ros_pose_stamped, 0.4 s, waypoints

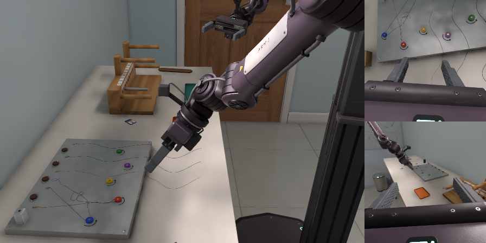R 327 -233 1039, 25 96 -7, 96 -25 10, 110. L 354 348 878, 56 25 -79, 6 -96 -26, 66. Base. Camera 113 944 1327, 25 -84 -48, -96 -29 0
right_pose: {position: {x: 0.3271, y: -0.2330, z: 1.0391}, orientation: {x: -0.557, y: -0.474, z: -0.560, w: 0.390}}
right_gripper: {position: 0.1100}
left_pose: {position: {x: 0.3539, y: 0.3477, z: 0.8780}, orientation: {x: -0.945, y: 0.008, z: -0.296, w: 0.136}}
left_gripper: {position: 0.0655}
base: {forward: 0.0000, left: 0.0000, turn_left: 0.000}

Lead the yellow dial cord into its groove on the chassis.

right_pose: {position: {x: 0.3269, y: -0.2334, z: 1.0392}, orientation: {x: -0.557, y: -0.474, z: -0.560, w: 0.389}}
left_pose: {position: {x: 0.2714, y: 0.3202, z: 0.8623}, orientation: {x: -0.948, y: -0.057, z: -0.291, w: 0.117}}
base: {forward: -0.0001, left: 0.0001, turn_left: 0.000}
